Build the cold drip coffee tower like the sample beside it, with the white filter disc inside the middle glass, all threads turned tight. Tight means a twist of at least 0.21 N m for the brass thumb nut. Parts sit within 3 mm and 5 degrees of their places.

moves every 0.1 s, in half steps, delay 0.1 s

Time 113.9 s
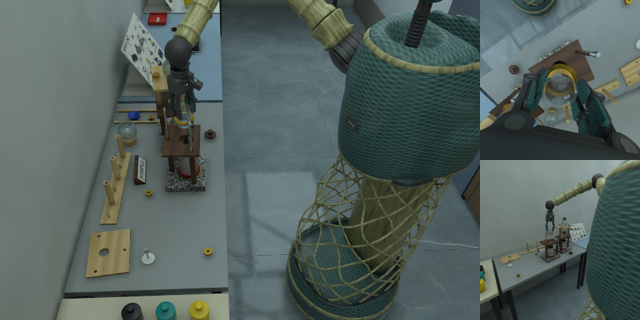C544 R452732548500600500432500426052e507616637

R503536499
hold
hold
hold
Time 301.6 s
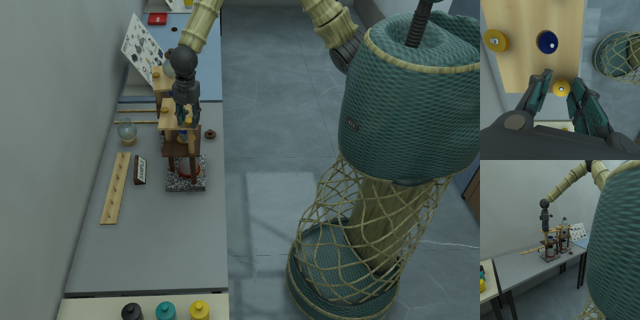C544 R458724530500600500597500476039e513590605

hold
R501498498500456500500e488522534
R503498499498412499500
R501502503498396499500e476554564
R499502502500394500500e476554557
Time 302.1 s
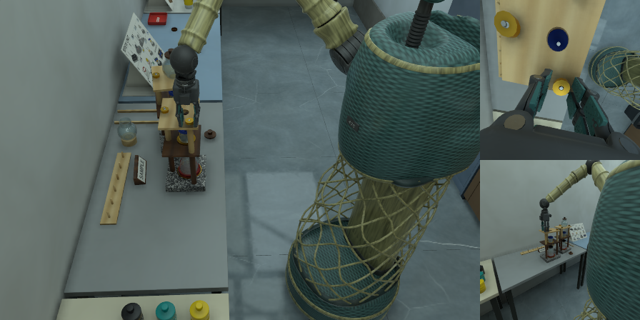C544 R458723530500600500598500517039e510597614

R501500498500394500500
R503498497500394500500e481548544
R503498499500394500500
R501500503501394498500e481548536
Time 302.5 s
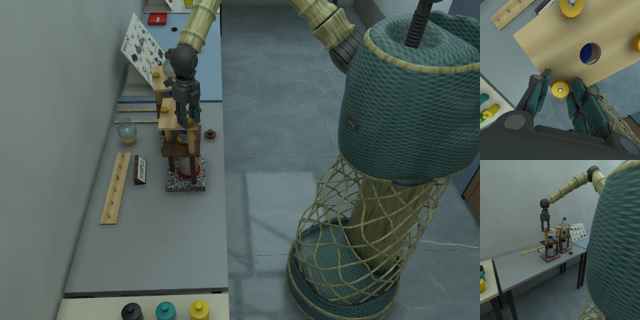C544 R459723530500600500556500583039e506607624

R500500500501394498500
R501502498500394500500e486544529
R503500497500394500500
R503500499498394499500e488538523
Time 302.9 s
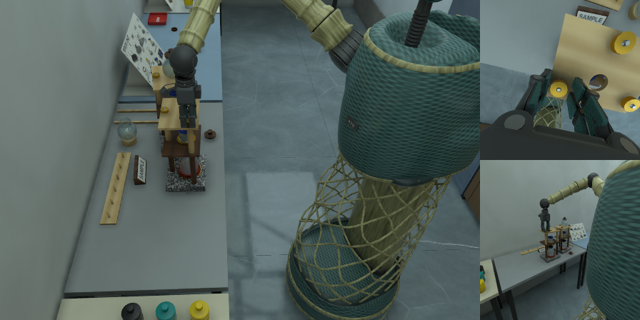C544 R458724530501600500480500598039e503617630

R500498500498394499500
R500500500501394498500e490534518
R503500499500394500500
R503500499500394500500e493530514
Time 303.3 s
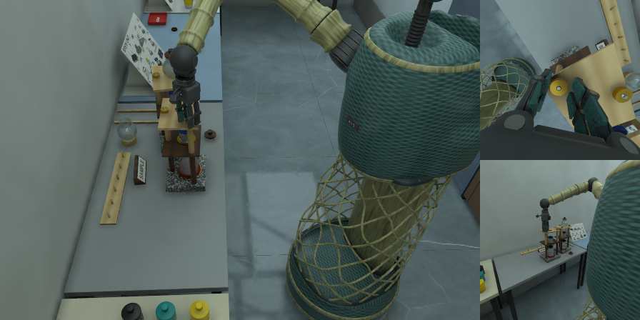C544 R459724530501600501411501545039e501624634

R503498499500394500500
R500500500500394500500e492528512
R501500498500392500500
R503500499500394500500e494526511
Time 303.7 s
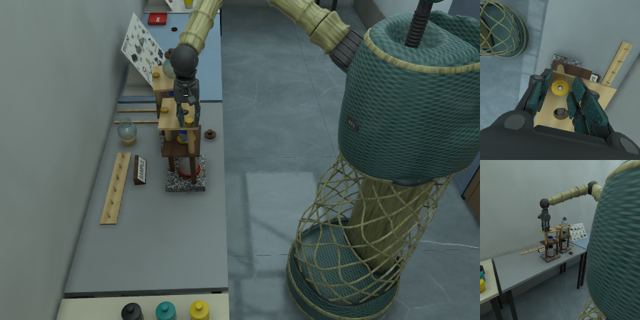C544 R459723530500600501403500477039e499629637

R503498499500394500500
R503498499498394499500e496524511
R500500500501396498500
R500500500500398500500e496520507
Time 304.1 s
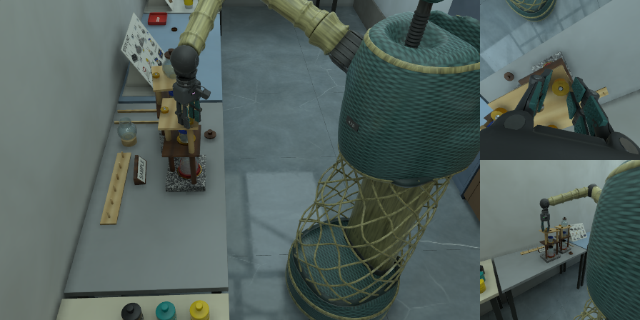C544 R459723530500600500449500414039e498634639

R501500498500398500500
R503500499500400500500e497520509
R503498499500400500500
R502500501500398500500
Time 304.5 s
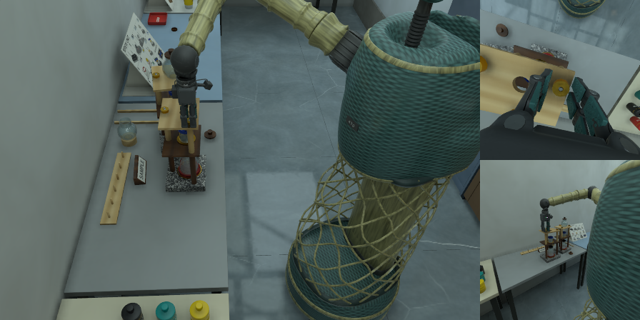C544 R459723530499600500522501402039e497638640

R501500498498398499500e497518508
R501498498499398497500
R500500500501426498500e497514503
R501500498500468500500
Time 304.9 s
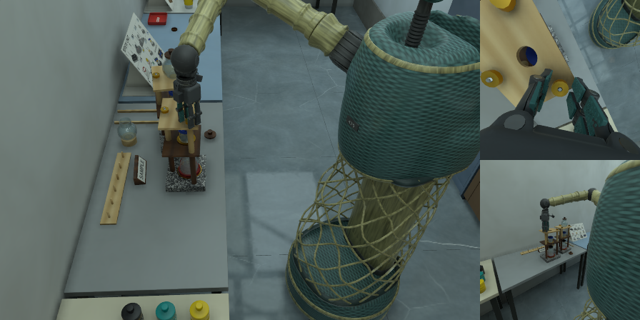C544 R459723531500600500582500443039e497641641

R503500499500492500500
R502498501500500500461
hold
hold
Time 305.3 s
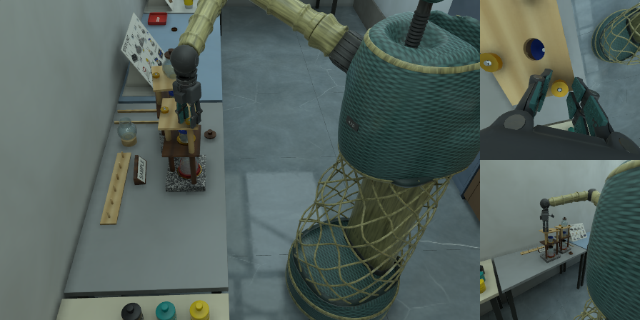C544 R459723531500600500586500449033e497641642

hold
hold
hold
R501500498501542503500
R501500498501586503500e501488496
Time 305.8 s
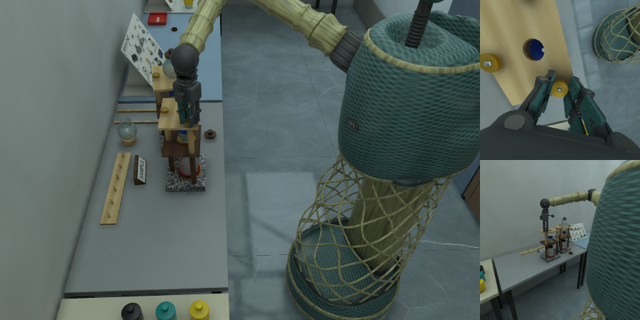C544 R459723530500600500584500446027e497640641

R498500499502602501500
R498500499502602501500
R498500499501602503500e502486494
R499500502501604503500
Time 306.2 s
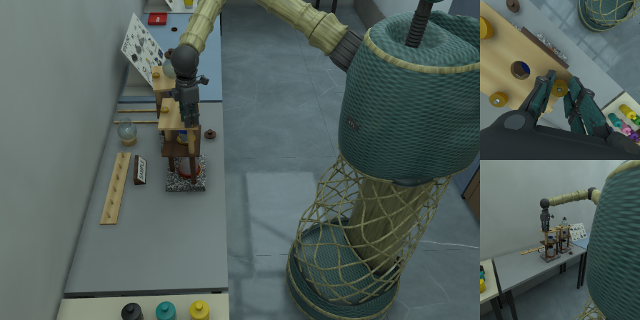C544 R459723530500600500525500403027e497637640

R499500502502604501500
R499500502502602501500e503480491
R499500504502602501500
R499500504502602501500e503480491
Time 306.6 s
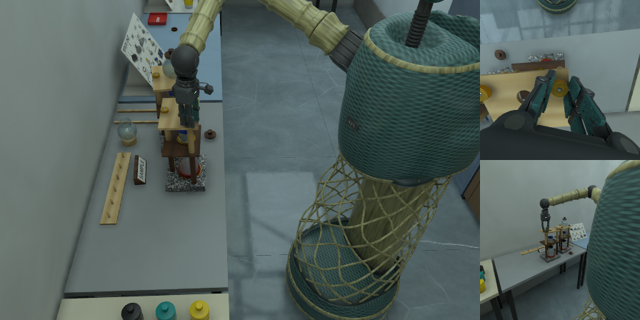C544 R459723530500600500450500413027e498633639

R501500504502602501500
R501500504502602501500e506476489
R502500505503602499500
R502500505503602499500e506478489
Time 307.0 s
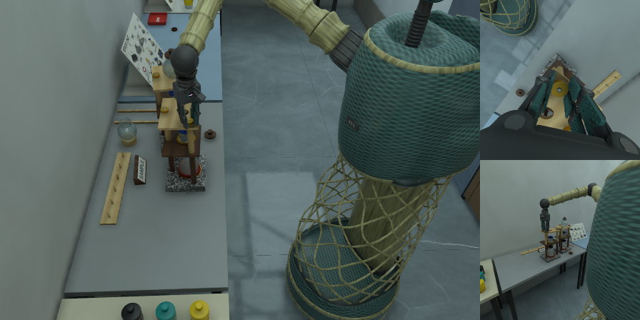C544 R459723530500600500404500472027e499628637

R502500505503604499500
R504500506503606499500e506474487
R504500506503606499500
R505500504503608499500e508470484
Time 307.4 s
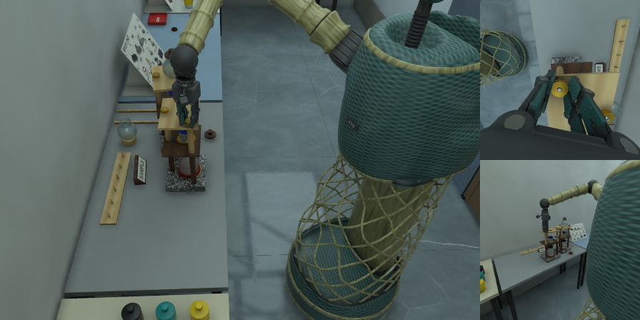C544 R458723530500600499412500548027e501623634

R505500504503608499500
R505500504503608499500e508468482
R506500502503608499500
R506500502501608498500e512462477
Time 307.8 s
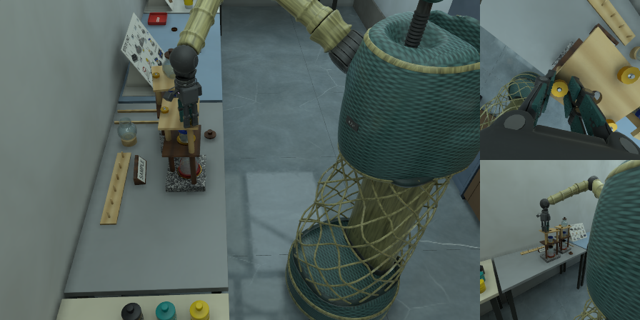C544 R458723530500600499475501597027e503616630

R506500502501608498500e513462475
R506500500501606498500e514460471
R506500500501606498500e516456465
R504500499503608499500e517452462
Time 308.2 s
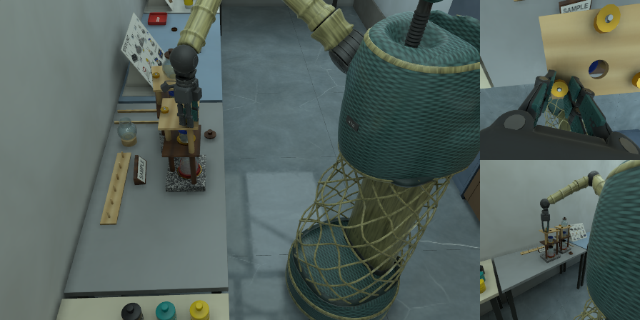C544 R459723530500600499552501585027e506607624

R504500499503592499512
R505500498500550500500
R501498498500514500500
hold
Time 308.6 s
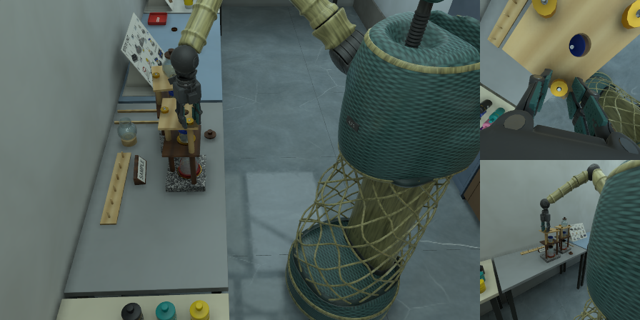C544 R459724530500600499588500547039e509601619

hold
hold
hold
hold
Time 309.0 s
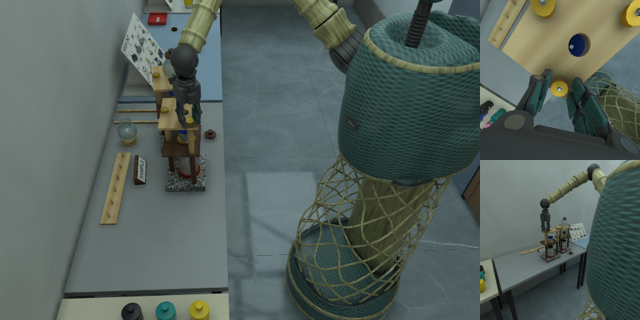C544 R459723530501600499588500548039e508601619

hold
R500500500500456500500e490524522
R503500499500412500500e483544538
R500500500499396502500
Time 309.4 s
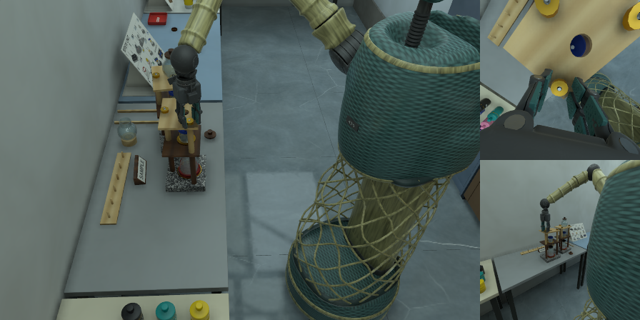C544 R459723530501600500575500566039e507606623

R499500502499394502500e485546537
R503498499500392500500
R503500499500394500500e486544529
R501500498498394499500
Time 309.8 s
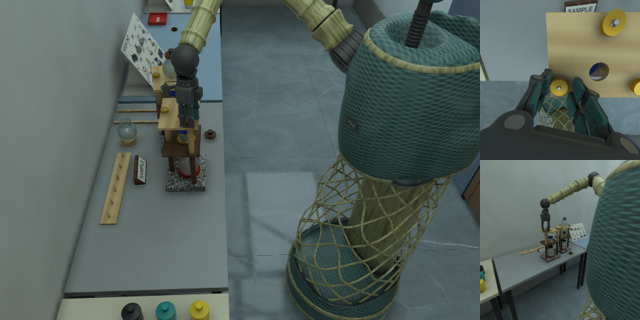C544 R459723530500600499505501600039e504615630

R500500500498394499500e488540523
R500498500500394500500
R503500499500394500500e490534518
R501500498499394502500
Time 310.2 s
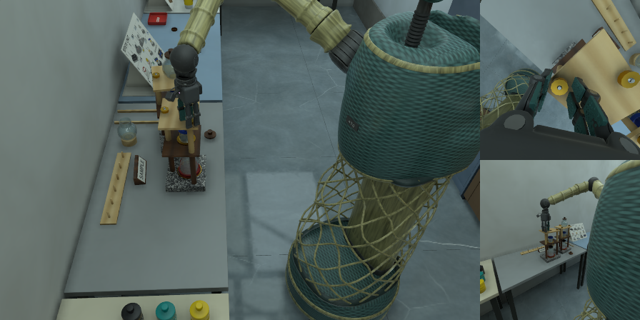C544 R459723531501600499432501574039e501622634

R501500498497394501500e492532516
R501498498498394499500
R500500500500394500500e492530512
R501498498499392502500
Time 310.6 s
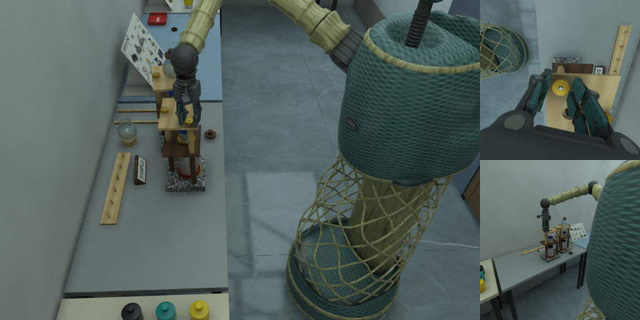C544 R459723530501600499400501503039e500629637

R503500499500394500500e492526510
R502498501500394500500
R500500500498394499500
R501500498497394501500e496522507
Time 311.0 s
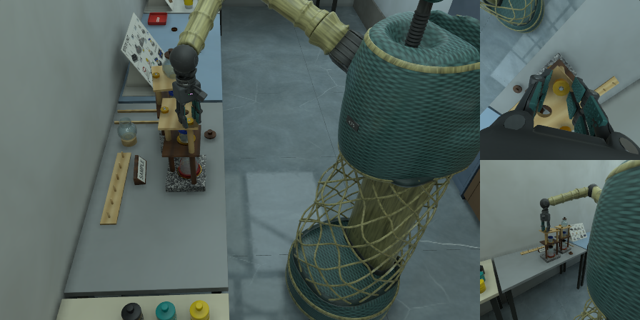C544 R459723530501600500429501430039e498633639

R501500498499394502500
R503500499500396500500e496520507
R500498500500398500500
R500500500498398499500e496520507
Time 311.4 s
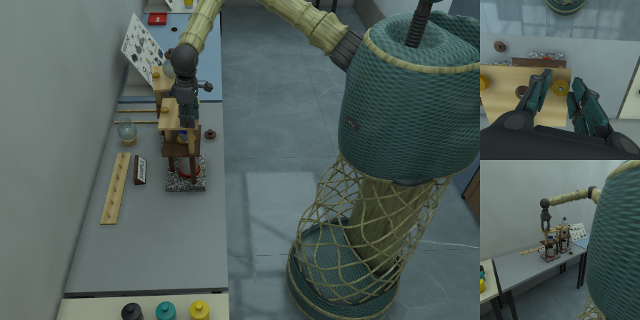C544 R459723530501600500499500400039e498638640

R501500498498398499500
R501500498499400502500e496516505
R503500499499400502500
R503498499500428500500
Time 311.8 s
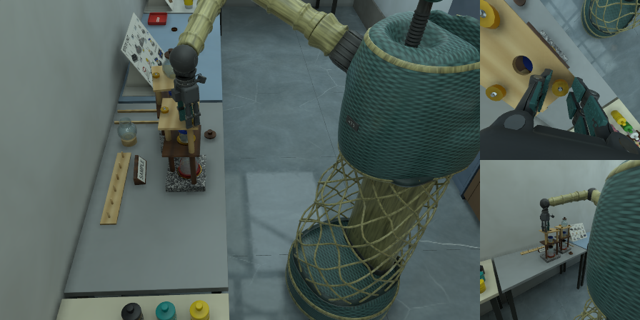C544 R459723530500600500575500434039e497641641

R500498500500470500500
R500500500500494500500
R501500498500500500461
hold
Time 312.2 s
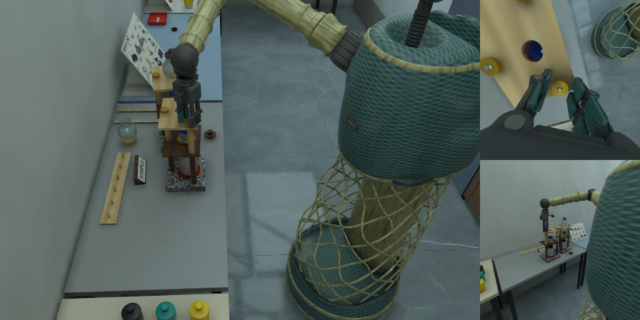C544 R459723531501600500583500445038e497641641

hold
hold
hold
hold
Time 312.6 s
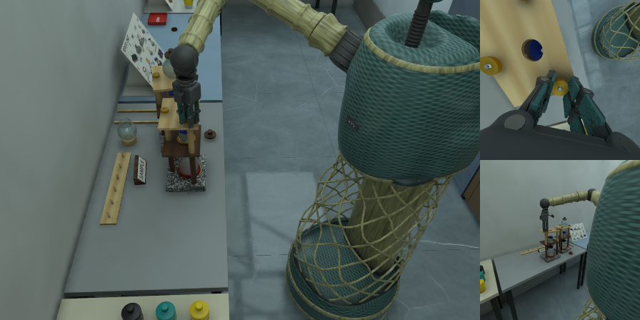C544 R459723530500600500583500445025e497641641

R502500501500544500500e502498501
R502500501500586500500
R502500501501602498500e503488497
R502500501501604498500
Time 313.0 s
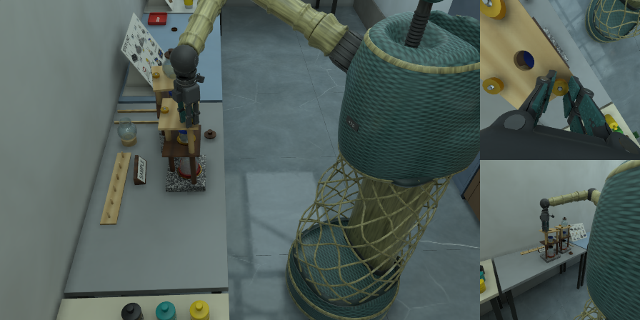C544 R459723530501600500547499412025e497639641

R502500501503604499500e502486494
R502500501503602499500
R502500501501602498500e503484492
R502500501503604499500
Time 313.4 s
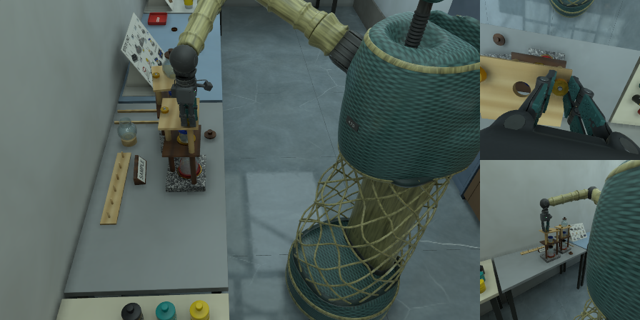C544 R459723530501600499463499407025e498636640

R502500501503604499500e503482492
R502500501503604499500
R502500501503602499500e503480491
R502500501503604499500
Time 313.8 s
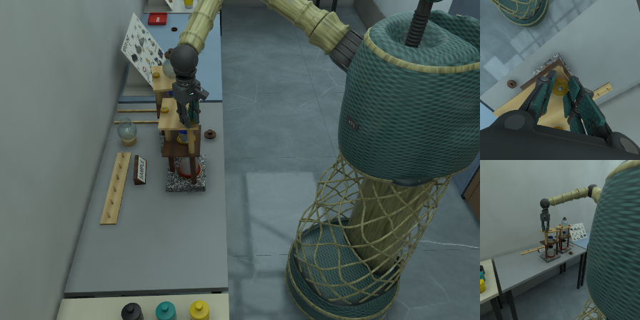C544 R459723530501600499413500451025e499632639

R502500501503604499500e504480489
R502500501503602499500
R502500501501602498500
R502500501501602498500e505474485
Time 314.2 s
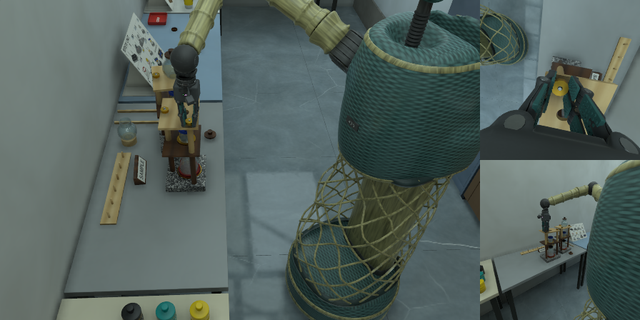C544 R459723530500600498403500526025e500626636

R503500499501604498500
R503500499501606498500e506472483
R501500498501606496500
R501500498501608496500e509468480
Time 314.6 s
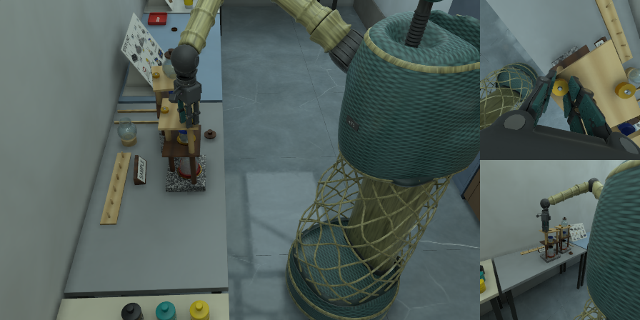C544 R459723530501600499459501591025e502620633

R503500499501608498500e509468480
R503500499502606501500e510464476
R501500498503608499500
R501500498503608499500e514456467
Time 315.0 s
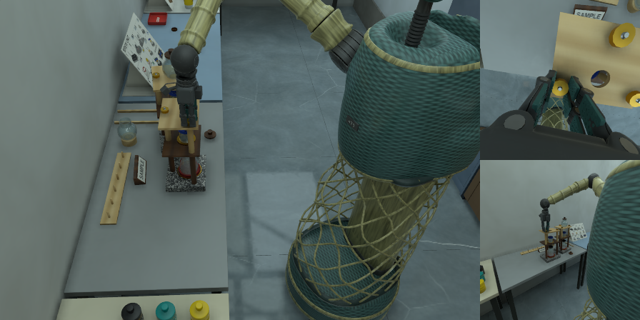C544 R459723530500600499529501596025e504612628

R501500498502606501500
R501500498502608501500e515454461
R501500498503596499514
R501500498501554498500
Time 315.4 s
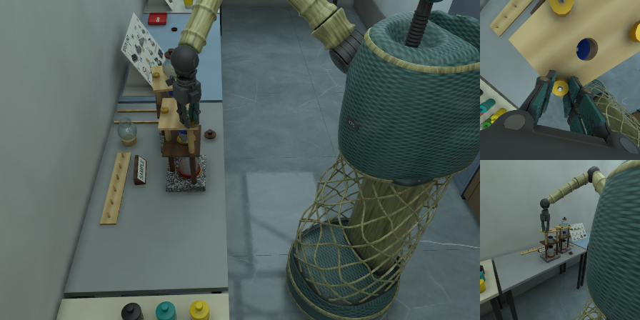C544 R459723530500600499587500549025e508602620

R501498498500516500500
hold
hold
hold
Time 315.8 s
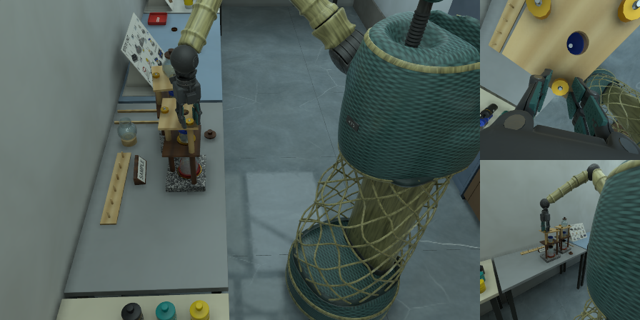C544 R459723530500600499591500542039e508601619

R501500498
hold
R500500500500486500500
R500500500500446500500e490526524
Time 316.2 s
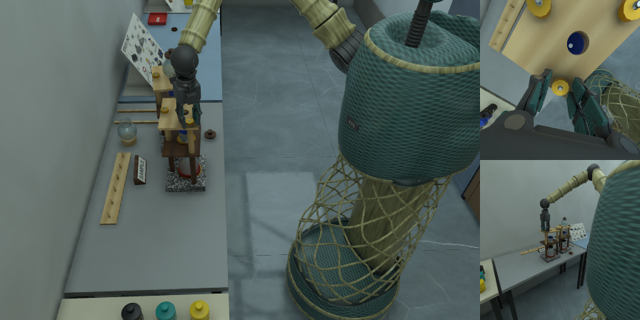C544 R459723530500600499589500546039e508602619

R502500501500410500500e483544538
R502500501500394500500e484548541
R500500500499392502500
R501498498499392502500e487544532
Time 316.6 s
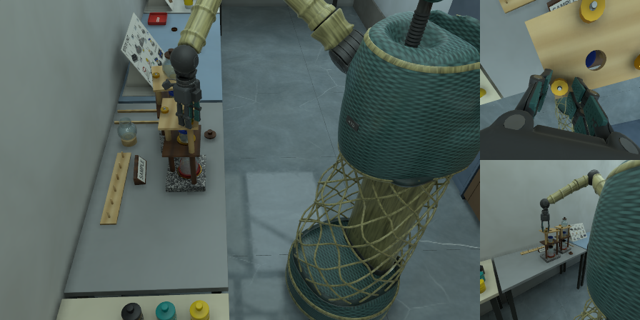C544 R459723530500600499535501594039e505611627

R503498499500392500500
R502500501500392500500e487542527
R500500500500392500500
R500500500500394500500e490536522
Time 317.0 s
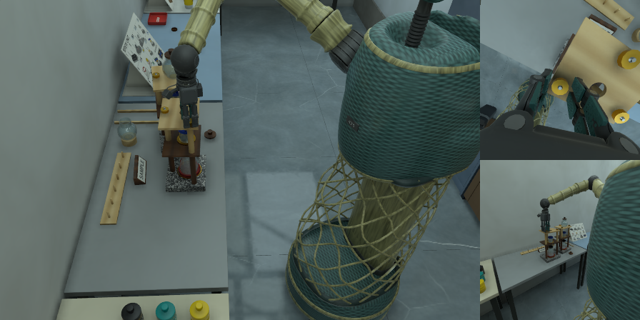C544 R459723530500600499456501590039e502619633

R503500499500396500500
R503500499498396499500e494530519
R501498498497396501500
R500500500499398502500e493528514
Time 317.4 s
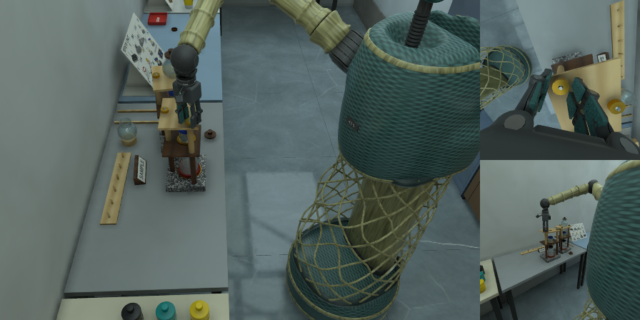C544 R459723530501600499405501532039e501626636

R502500501500398500500
R503500499500398500500e494526511
R501500498499396502500
R500500500499396502500e494524511
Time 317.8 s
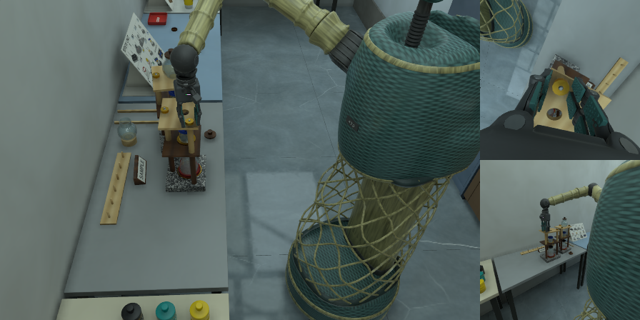C544 R459723530500600499410500457039e499631639

R500498500500396500500
R501500498500396500500e494522506
R501500498500398500500
R503500499498398499500
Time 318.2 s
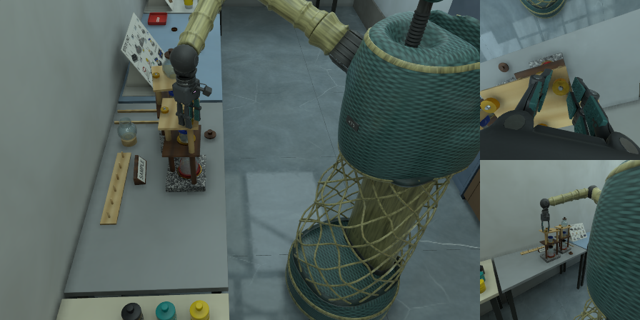C544 R459723530501600500466500406039e498636640

R502498501498396499500e496522507
R500498500499396502500
R500500500499398502500
R501500498500398500500e496516505
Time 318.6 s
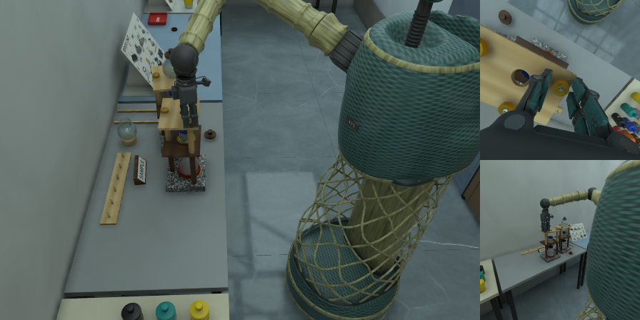C544 R459723531501600499541499409039e497639641

R503500499500396500500
R501500498500414500500
R501500498500454500500
R501500498500486500500
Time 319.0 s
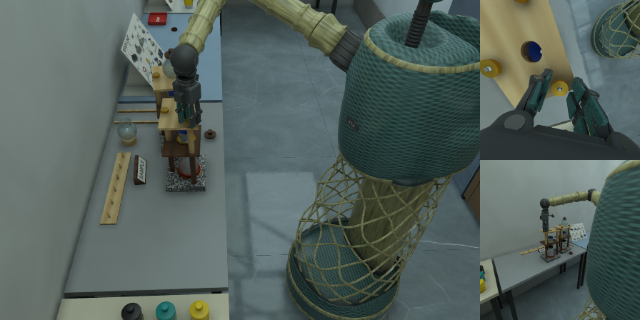C544 R459723530501600500585499447039e497641641

hold
R500498500500500500461
hold
hold
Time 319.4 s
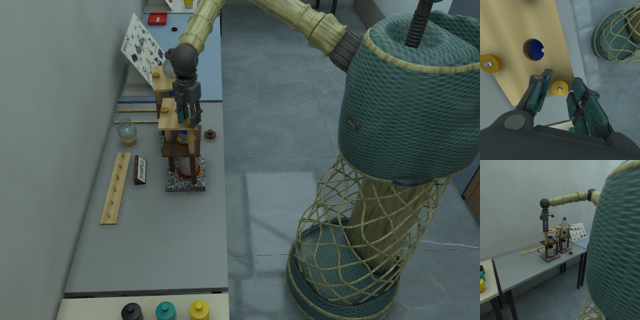C544 R459723530501600500586499448027e497641641

hold
hold
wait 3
R503500499500542500500e501500503
R503500499500586500500
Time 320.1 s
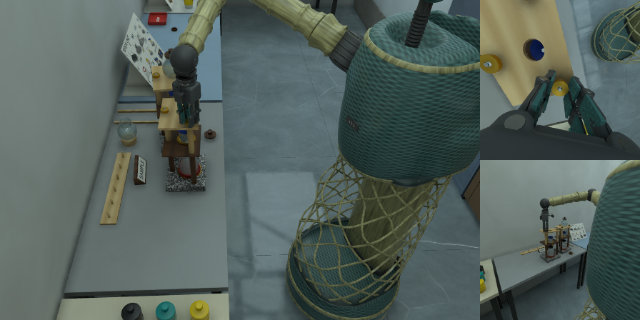C544 R459723530501600500584499445027e497641642

R501500498502602501500e503488499
R500500500502602501500
R500500500502602501500
R500500500502604501500e503482492
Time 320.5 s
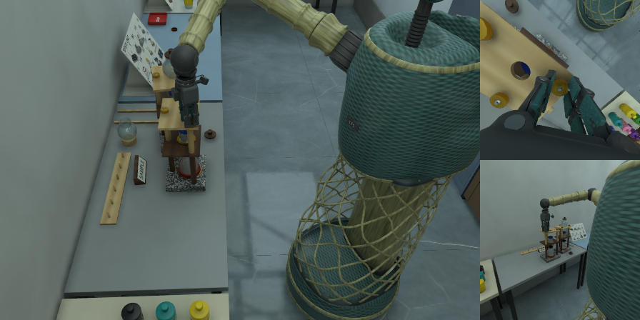C544 R459723530501600499514499401027e498638641

R500500500503602499500
R499500502503602499500e503482492
R499500502504604499500
R499500502504604499500e503480491
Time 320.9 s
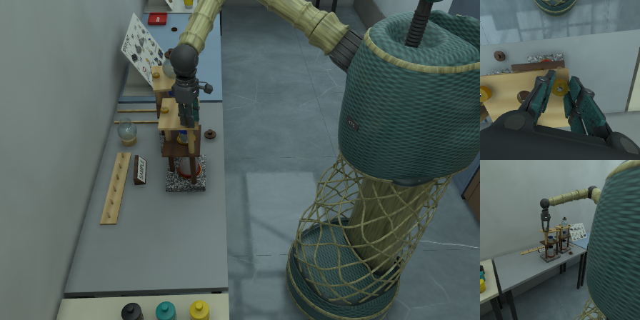C544 R459723530501600499449499414027e498634639

R499500502504602499500
R501500503503602499500e504478489
R501500503503602499500
R501500504503602499500e505476487
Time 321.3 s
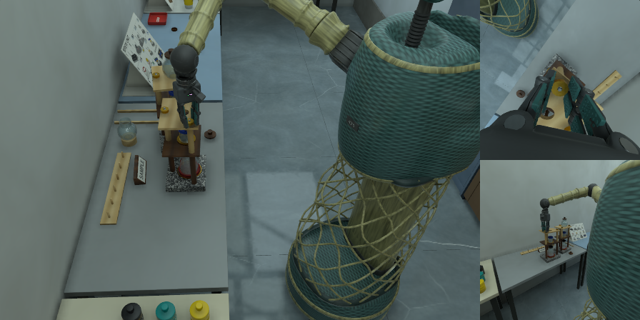C544 R459723530501600498404500474027e499630638

R501500503503604497500e505478487
R503500503503604497500
R503500503503604497500e505472485
R503500503503604497500
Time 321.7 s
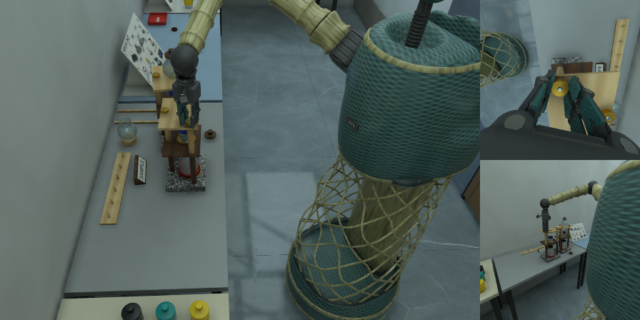C544 R459723530500600499413501549027e501624635

R503500503503606499500e508470484
R505500504503606499500
R506500502503608499500e509466480
R506500502503608499500
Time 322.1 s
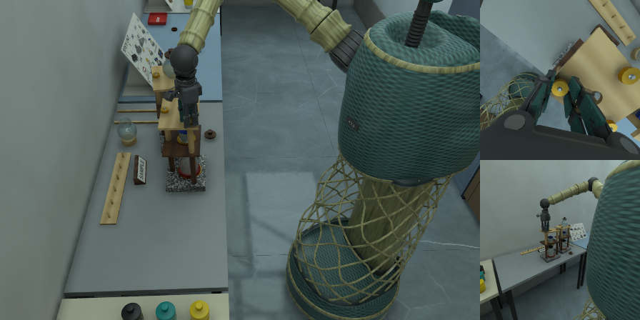C544 R459723530500600499474501596027e503617631

R506500502503608497500e512460472
R506500500503608497500
R506500500503608499500e514456467
R504500499503608499500
